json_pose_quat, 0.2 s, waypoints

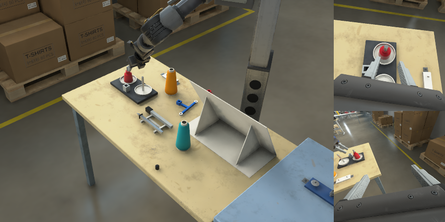R 461 -277 251, 69 58 -42, 68 -73 10, 110. L 515 254 128, 44 -37 -82, -63 -77 1, 46. Camera -158 1782 1211, 23 -73 -64, -95 -31 1
{"right": {"position": [0.461, -0.277, 0.251], "rotation": [0.155, -0.775, -0.333, -0.514], "gripper": 0.110}, "left": {"position": [0.515, 0.254, 0.128], "rotation": [0.105, 0.898, -0.320, 0.283], "gripper": 0.046}}

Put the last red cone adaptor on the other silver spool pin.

{"left": {"position": [0.462, 0.261, 0.156], "rotation": [0.113, 0.898, -0.317, 0.282], "gripper": 0.052}}
